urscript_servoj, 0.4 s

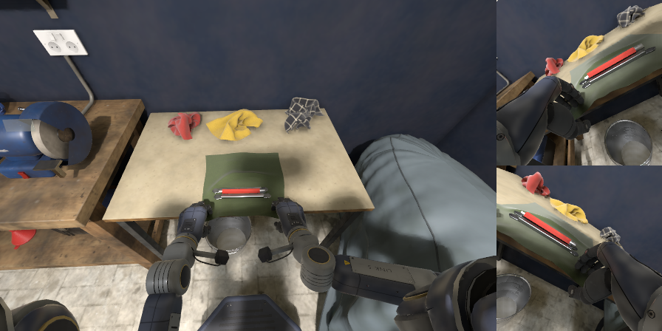R joints 77 49 -144 122 -36 -64 94, 388 -110 807, 40 14 -91, 92 1 40, 34, tips 15 23 125, 21 72 125, 4 71 125, -12 72 122, -27 74 109. L joints 20 -35 -25 122 -4 -28 -3, 388 109 806, 40 -14 -90, -91 -1 -41, 34, tips 15 -22 124, 21 -71 126, 4 -72 125, -12 -72 122, -28 -74 109. Torso joints 544. Base. Head -3 50. Camera 108 -5 1401, 64 -3 -77, -5 -100 0
servoj([1.3385, 0.8470, -2.5114, 2.1315, -0.6250, -1.1192, 1.6477]) # right
rq_move(166) # right
set_thumb([0.015, 0.023, 0.125]) # right
set_index([0.021, 0.072, 0.125]) # right
set_middle([0.004, 0.071, 0.125]) # right
set_ring([-0.012, 0.072, 0.122]) # right
set_little([-0.027, 0.074, 0.109]) # right
servoj([0.3486, -0.6176, -0.4417, 2.1259, -0.0680, -0.4906, -0.0560]) # left
rq_move(164) # left
set_thumb([0.015, -0.022, 0.124]) # left
set_index([0.021, -0.071, 0.126]) # left
set_middle([0.004, -0.072, 0.125]) # left
set_ring([-0.012, -0.072, 0.122]) # left
set_little([-0.028, -0.074, 0.109]) # left
set_torso([0.544])
set_base([0.000, 0.000, 0.0000])
set_head([-0.0543, 0.8716])

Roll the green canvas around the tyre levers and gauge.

servoj([1.3359, 0.8447, -2.5050, 2.1242, -0.6306, -1.1133, 1.6500]) # right
rq_move(200) # right
set_thumb([0.015, 0.031, 0.125]) # right
set_index([0.021, 0.065, 0.125]) # right
set_middle([0.004, 0.064, 0.126]) # right
set_ring([-0.012, 0.064, 0.122]) # right
set_little([-0.027, 0.067, 0.109]) # right
servoj([0.3543, -0.5950, -0.4534, 2.1248, -0.0749, -0.5143, -0.0564]) # left
rq_move(199) # left
set_thumb([0.015, -0.029, 0.125]) # left
set_index([0.021, -0.063, 0.126]) # left
set_middle([0.004, -0.064, 0.125]) # left
set_ring([-0.012, -0.063, 0.122]) # left
set_little([-0.028, -0.067, 0.109]) # left
set_base([0.000, 0.000, -0.0001])
